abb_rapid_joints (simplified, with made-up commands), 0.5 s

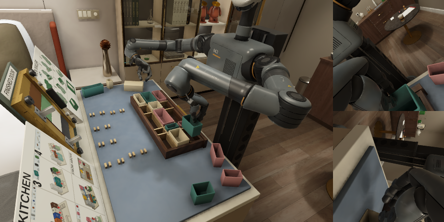R joints -8 69 13 92 130 -112 -167, 383 -411 63, 36 74 -57, -91 41 -5, 15, tips 17 31 124, 25 63 125, 6 63 125, -13 40 66. L joints 65 70 -54 122 130 -107 -104, 375 176 140, -3 0 -100, 100 5 -3, 0, tips 16 -39 123, 24 -53 125, 6 -54 124, -14 -43 56. Torso joints 663. Base. Camera 826 705 632, -41 -72 -56, -89 45 7
T_ROB_R: MoveAbsJ [-7.9,69.4,12.6,91.6,130.1,-111.9,-166.9], v10, fine, tool0;
T_ROB_R: g_MoveTo 15.3;
T_ROB_R: Set_thumb [17.1,31.1,123.8];
T_ROB_R: Set_index [25.0,63.1,124.6];
T_ROB_R: Set_middle [5.6,62.7,125.0];
T_ROB_R: Set_ring [-13.1,40.2,66.4];
T_ROB_L: MoveAbsJ [64.7,69.5,-54.2,122.1,129.8,-107.5,-103.5], v10, fine, tool0;
T_ROB_L: g_MoveTo 0.0;
T_ROB_L: Set_thumb [16.4,-38.7,123.1];
T_ROB_L: Set_index [24.0,-53.0,125.0];
T_ROB_L: Set_middle [5.6,-53.5,124.4];
T_ROB_L: Set_ring [-13.6,-43.0,56.1];
Set_torso [663.4];
Set_base [0.0,0.0,0.0];

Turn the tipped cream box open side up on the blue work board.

T_ROB_R: MoveAbsJ [-7.8,69.5,11.9,91.5,129.7,-111.4,-167.2], v10, fine, tool0;
T_ROB_R: Set_thumb [17.2,31.0,123.8];
T_ROB_R: Set_index [24.8,63.2,124.6];
T_ROB_R: Set_middle [5.6,62.7,124.9];
T_ROB_R: Set_ring [-13.3,40.2,66.0];
T_ROB_L: MoveAbsJ [66.6,69.1,-57.7,123.7,128.9,-106.6,-105.9], v30, fine, tool0;
T_ROB_L: Set_thumb [18.5,-53.3,118.0];
T_ROB_L: Set_index [23.0,-44.4,121.1];
T_ROB_L: Set_middle [5.6,-47.4,121.4];
T_ROB_L: Set_ring [-13.5,-43.0,56.0];
